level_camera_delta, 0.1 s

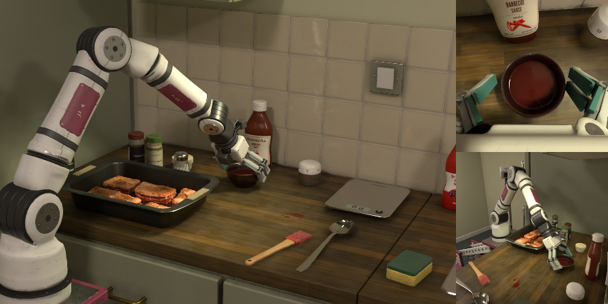R 56 719 1963, 35 78 52, 83 0 -55, 120. Camera 754, 0 32 95, 100 -1 0

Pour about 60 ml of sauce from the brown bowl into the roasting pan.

R500501500500500500500
